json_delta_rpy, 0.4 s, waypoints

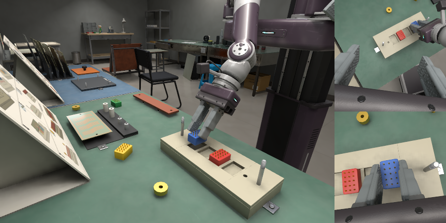R 437 187 76, 59 16 -79, 26 -96 0, 29. L 301 379 352, 53 -23 -82, -40 -92 -1, 94. Base. Camera 678 585 324, -33 -86 -39, -93 36 2

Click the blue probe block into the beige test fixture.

{"right": {"position": {"x": 0.9, "y": 0.3, "z": -10.0}, "rotation": {"roll": 0.2, "pitch": 0.5, "yaw": 0.0}, "grip": 0.21}}
